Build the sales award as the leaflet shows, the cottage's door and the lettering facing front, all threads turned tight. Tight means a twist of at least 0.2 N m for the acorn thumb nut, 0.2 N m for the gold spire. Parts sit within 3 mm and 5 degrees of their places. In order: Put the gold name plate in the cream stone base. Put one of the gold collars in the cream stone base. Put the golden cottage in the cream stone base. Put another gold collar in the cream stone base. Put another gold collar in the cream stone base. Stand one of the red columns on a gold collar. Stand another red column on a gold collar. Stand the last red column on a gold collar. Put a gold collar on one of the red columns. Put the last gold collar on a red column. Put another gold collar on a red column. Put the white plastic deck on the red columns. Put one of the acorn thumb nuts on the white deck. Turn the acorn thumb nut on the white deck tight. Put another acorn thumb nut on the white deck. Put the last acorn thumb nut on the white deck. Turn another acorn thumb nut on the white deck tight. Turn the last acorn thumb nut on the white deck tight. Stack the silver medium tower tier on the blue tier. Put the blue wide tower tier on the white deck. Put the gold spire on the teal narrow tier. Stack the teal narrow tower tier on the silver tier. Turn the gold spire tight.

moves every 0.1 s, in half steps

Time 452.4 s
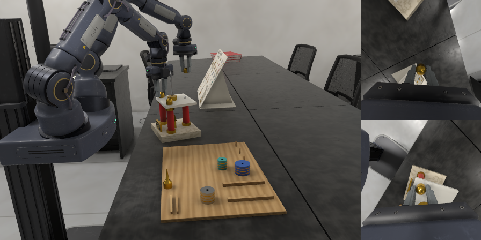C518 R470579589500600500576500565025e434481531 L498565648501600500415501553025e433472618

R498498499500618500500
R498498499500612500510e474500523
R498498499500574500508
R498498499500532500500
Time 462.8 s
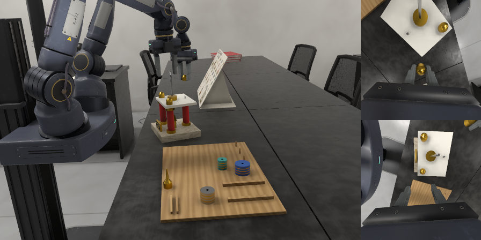C518 R480551553500600500591500542054e427464502 L496566605501600500415500553025e429466607

R522516412500462500500 L493502386e512498474
R522516412500460500500 L493506394
R521514414500460500500 L494522429
R521516414498462499500 L496534468497500500500
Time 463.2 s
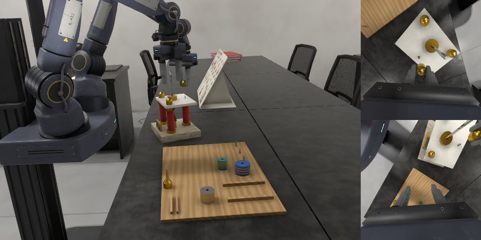C518 R485554533500600501574499568054e428463491 L495569584500600500415500553025e432466601

R521516416498462499500 L496526495
R521516414498462499500
R521518414500462500500
R518524421500466500500 L500498500
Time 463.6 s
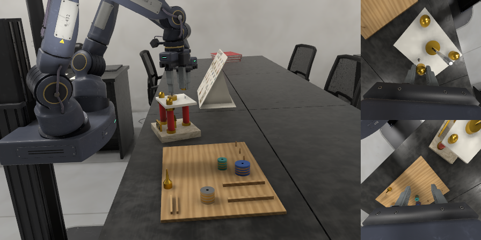C518 R490558516500600501553499585054e429464482 L495572584500600499415501553025e434467601

R512534449499478502500
R505542476498488499500
R500528497
R497510500500500500500
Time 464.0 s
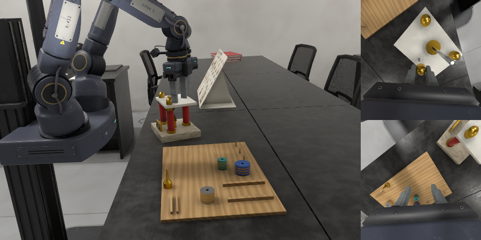C518 R491565511500600500546500589054e432465480 L495572584500600499415501553025e434467601

hold
hold
R498498499
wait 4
R499500502
L497498500
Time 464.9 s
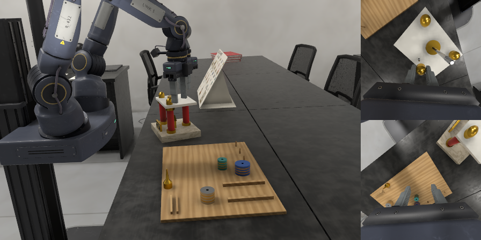C518 R491565511500600500546500589054e432465480 L495572584500600499415501553025e434467601

hold
hold
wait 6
L498508489501500498500
L498518479
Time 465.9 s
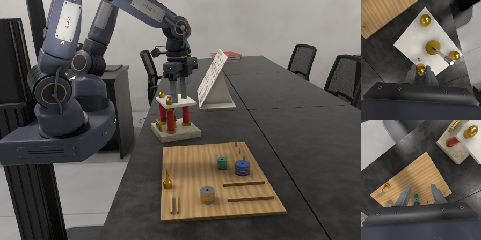C518 R491565512500600500546500589054e432465480 L495572583501600499415501553025e434467600

L497524480
L498524489
R497498500 L498520496
L498516499
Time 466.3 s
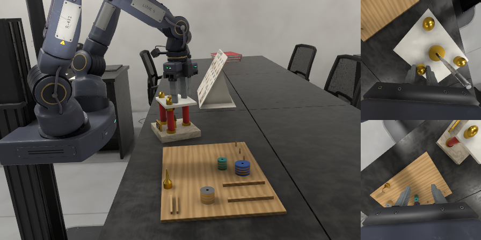C518 R491565512500600500546500589054e432465480 L495577580501600500415501553025e437468598

L497512500
L497512500
hold
hold
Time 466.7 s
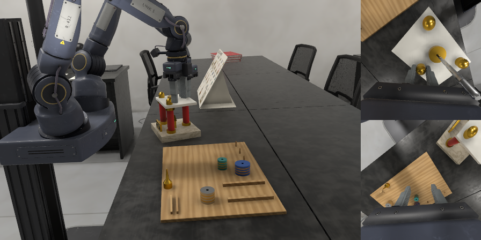C518 R491565512500600500546500589054e432465480 L495579580501600500415501553025e438469598

hold
L497504500500546500490
L498504499500592500500
L498504499501614498500
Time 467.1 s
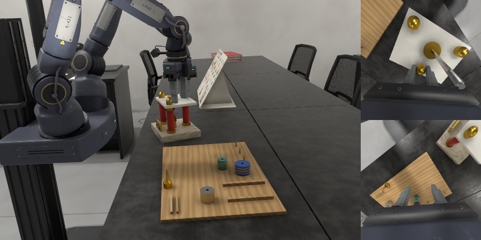C518 R491565512500600500546500589054e432465480 L495579580501600499443501582025e439469600

L498504499501620498500
L497504500501618498500
L497504500502620501500
L497504500503618500500
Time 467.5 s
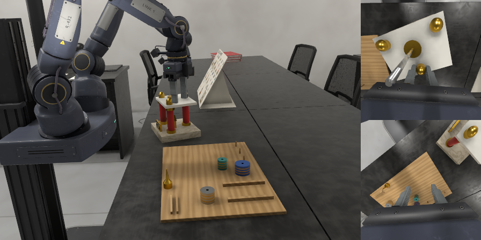C518 R491565512500600500546500589054e432465480 L495579580501600499521500598025e439471606

L497504500503614500510
L497504500500574500508
L497504500500528500500
L497504500500466500500
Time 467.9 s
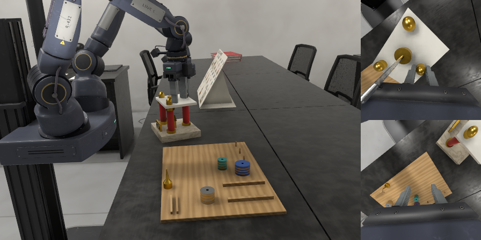C518 R491565512500600500546500589054e432465480 L495579580501600499559500581025e440472610

L497502500500418500500
L498496499500392500500
L498494499500392500500
L500496500500390500500
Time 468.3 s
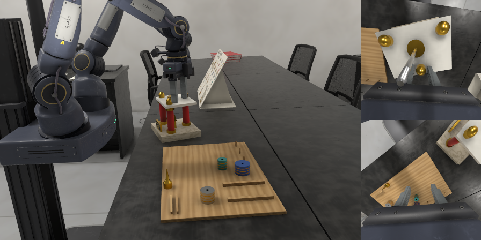C518 R491565512500600500546500589054e432465480 L495580580501600500489500599033e439471605

L500496500500390500500
L498496499498388499500
L498496499498390499500
L497496500499392502500
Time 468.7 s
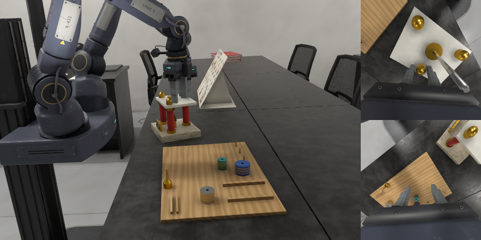C518 R491565512500600500546500589054e432465480 L495579580501600500428501570033e438469599

L497496500499396502488
L498498499500432500500
L498500499500476500500
L497500500500536500500
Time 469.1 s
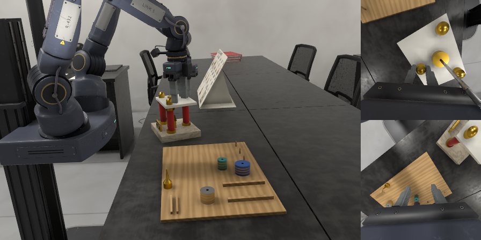C518 R491565512500600500546500589054e432465480 L495579580500600500404500529025e438468595

L498500499501584498500
L498500499501606498500
L498500499500610500495
L498500499500612500500
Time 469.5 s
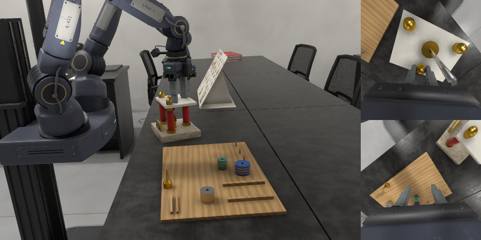C518 R491565512500600500546500589054e432465480 L495579580501600500449501586025e438469600

L498500499500610500500
L498500499500612500500e507512535
L498500499501612498500
L500500500501610498500
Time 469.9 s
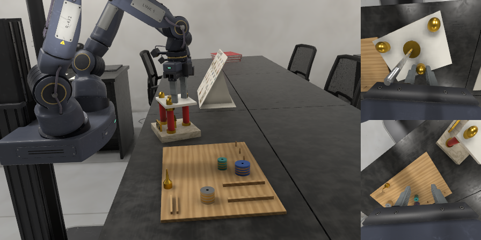C518 R491565512500600500546500589054e432465480 L495579580501600499524500597025e439471607

L500500500501604498510
L500500500501568498508
L498500499501522498500
L498500499500464500500
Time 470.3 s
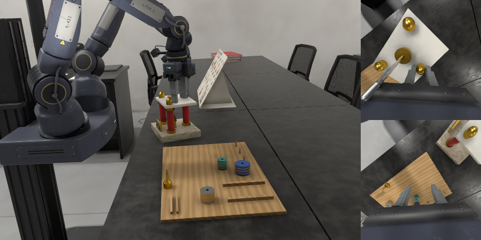C518 R491565512500600500546500589054e432465480 L495579580501600499557500582030e440472610

L498500499500418500500
L500498500500394500500
L497498500500388500500
L497498500500390500500
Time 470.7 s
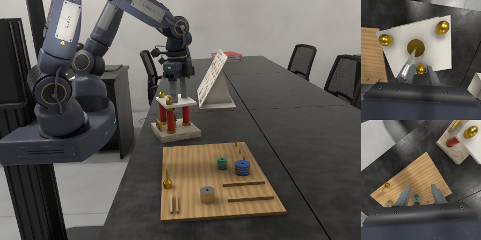C518 R491565512500600500546500589054e432465480 L495579580501600499497501600033e439470605

L497498500500390500500
L498498499500390500500
L498498499498392499500
L498498499498392499500
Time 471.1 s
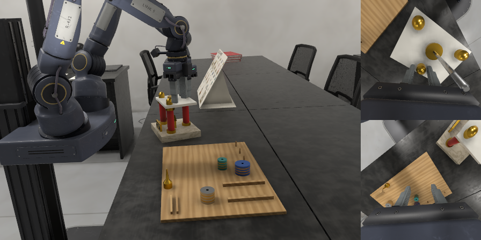C518 R491565512500600500546500589054e432465480 L495579580501600500421501562033e438469599

L497500500499396502488
L498500499499432502500
L498500499500478500500
L499498502501538498500
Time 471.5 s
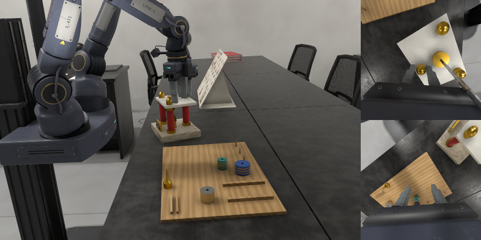C518 R491565512500600500546500589054e432465480 L495579580501600500405501530026e438468595

L497498500501582498500
L499498502500606500500
L499498502500612500500
L500498500501612498494
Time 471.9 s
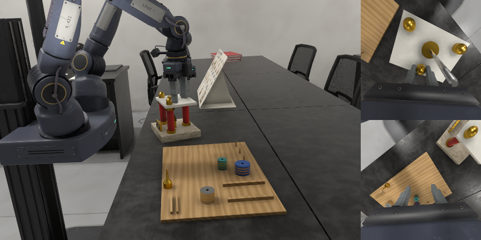C518 R491565512500600500546500589054e432465480 L495579580500600499449501586025e439469600

L500498500501610498500
L500498500501610498500
L500498500501610498500
L500498500501612498500
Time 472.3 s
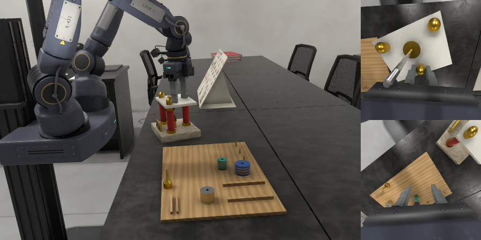C518 R491565512500600500546500589054e432465480 L495579580501600499525500597025e439471606

L500498500501604498510
L500498500501566498508
L500498500501530498500
hold
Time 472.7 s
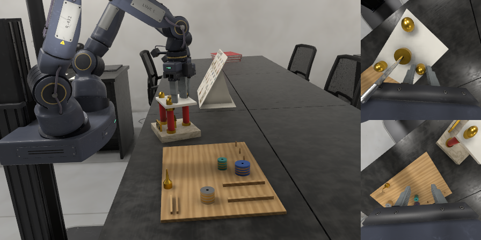C518 R491565512500600500546500589054e432465480 L495579580501600499561500579033e440472609

L498498499
hold
hold
hold
hold
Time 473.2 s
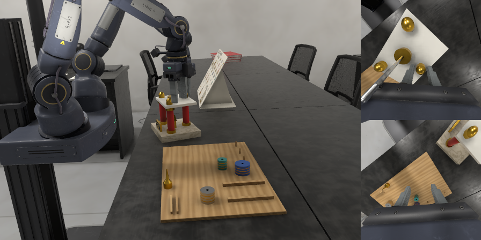C518 R491565512500600500546500589054e432465480 L495579580501600500561500579033e440472609

L498498499500456500500e502500497
L498498499499414502500
L498500499499392502500
L498500499500388500500
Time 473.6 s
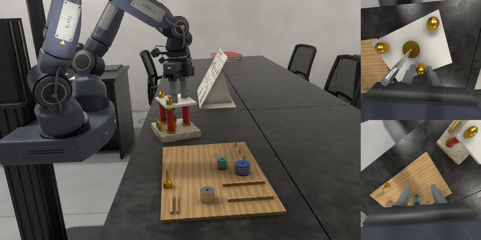C518 R491565512500600500546500589054e432465480 L495579580500600500517500598033e440471607

L497498500500390500500
L497498500498388499500
L497498500498390499500
L498498499500390500500
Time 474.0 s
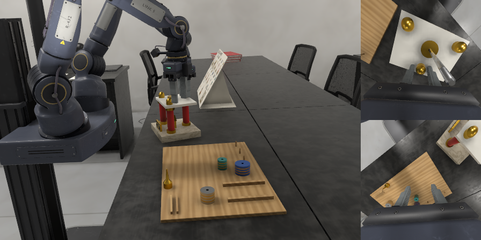C518 R491565512500600500546500589054e432465480 L495579580501600500443501582033e439469601

L498498499499388502500
L498500499500398500487
L497500500500430500500
L497498500500478500500
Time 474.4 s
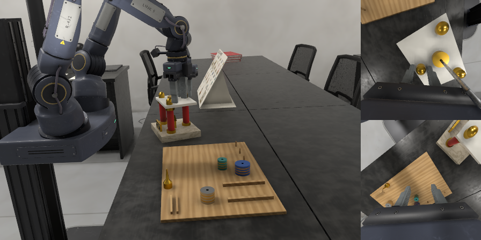C518 R491565512500600500546500589054e432465480 L495579580500600500404500527028e438468595

L499498502500538500500
L499498502501584498500
L499498502501606498500
L500498500500610500495
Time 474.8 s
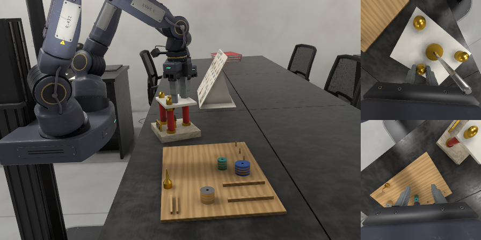C518 R491565512500600500546500589054e432465480 L495579580501600500433501574025e438469599

L500498500500612500500
L500498500501612498500
L500498500501610498500
L500498500501612498500
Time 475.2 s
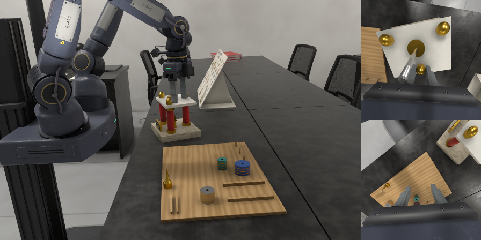C518 R491565512500600500546500589054e432465480 L495579580501600500505500600025e439470605

L500498500501610498500
L500498500501604498510
L500498500501568498508
L500498500501524498500
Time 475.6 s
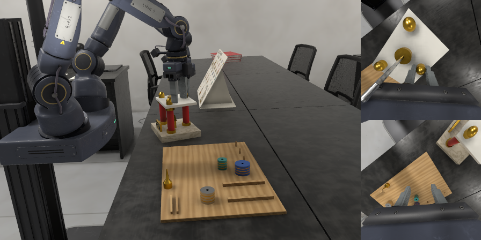C518 R491565512500600500546500589054e432465480 L495579580501600499559500581025e440472609

L500498500500464500500
L498498499500418500500
L497498498500392500500
L497498498500388500500
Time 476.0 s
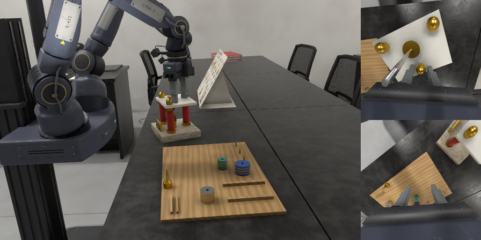C518 R491565512500600500546500589054e432465480 L495579580501600500508500600035e439471606

L497500500500390500500
L497500500500390500500
L498498499498390499500e498496479
L498498499498388499500
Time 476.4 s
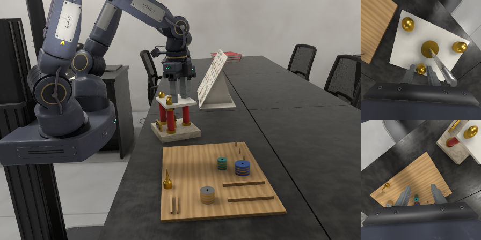C518 R491565512500600500546500589054e432465480 L495579580501600500443501582033e439469601

L497498500497388500500
L497498500499394502488
L498500499500432500500
L498500499500478500500
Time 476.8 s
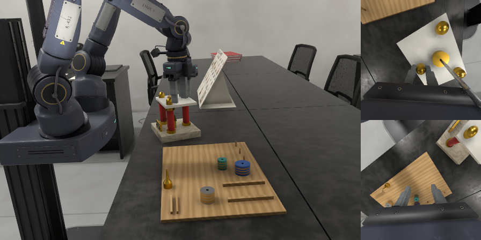C518 R491565512500600500546500589054e432465480 L495579580501600500404501528025e438468596

L498500499500538500500
L498500499500584500495
L498500499501608498500
L498500499501610498500
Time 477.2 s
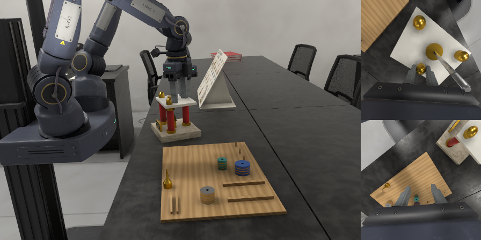C518 R491565512500600500546500589054e432465480 L495579580501600500433501574025e438469599

L498500499501610498500
L498500499500612500500
L498500499500612500500
L498500499500612500500
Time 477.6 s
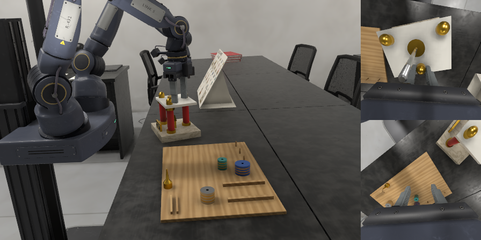C518 R491565512500600500546500589054e432465480 L495579580501600499505501600025e439471605

L498500499501610498500
L498500499501604498510
L498500499501570498508
L498500499500522500500
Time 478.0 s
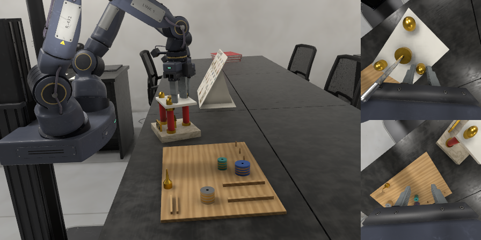C518 R491565512500600500546500589054e432465480 L495579580501600499560500580035e440472610

L497500500500464500500
L499498502500416500500
L498498499500392500500
L498498499500388500500
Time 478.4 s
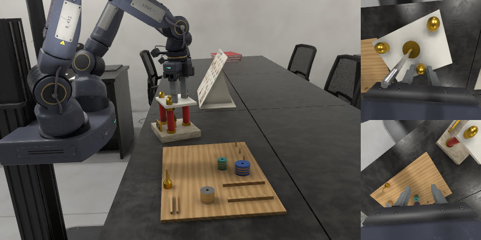C518 R491565512500600500546500589054e432465480 L495579580501600500508500600033e439471606

L498498499500390500500
L497498500500388500500
L498498499498392499500
L497498500497390500500
